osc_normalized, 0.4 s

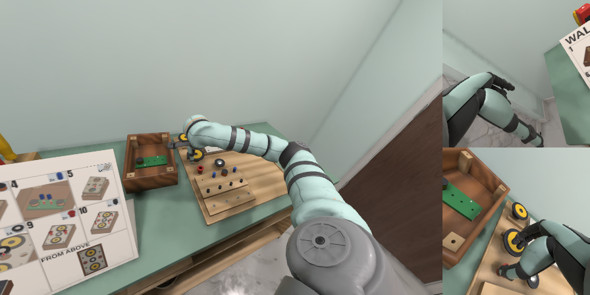R 550 -327 110, -2 2 -100, 84 -54 -2, 42, tips 12 12 105, 18 66 105, 4 67 105. L 480 452 318, 14 3 -99, -97 -20 -14, 61, tips 13 11 103, 13 -89 104, 5 -37 63. Base. Head -43 29. Camera 183 -62 528, 51 -60 -62, -66 -73 16

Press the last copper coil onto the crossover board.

[-0.367, -0.417, -0.069, -0.013, -0.027, -0.219, -0.02, 0.000, 0.000, 0.000, 0.000, 0.000, 0.000, 0.000, 0.000, 0.000, 0.000, 0.000, 0.000, 0.000, 0.000, 0.000, -0.51, 0.000, 0.000, 0.000, 0.000, 0.000, 0.000, 0.000, 0.000, 0.000, 0.000, 0.000, 0.000, 0.000, 0.000]
